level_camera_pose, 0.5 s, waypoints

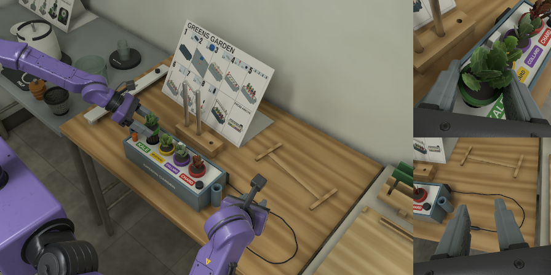R 104 824 565, 32 62 72, 91 0 -40, 32. L -181 987 974, 78 60 -16, -20 -1 -98, 53. Base. Camera 1133, 0 73 68, 100 0 0
R526706391532562572591500460032 L455747493578560484480499402053 B500500500

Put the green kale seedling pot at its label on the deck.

L455758493578560484481499402049
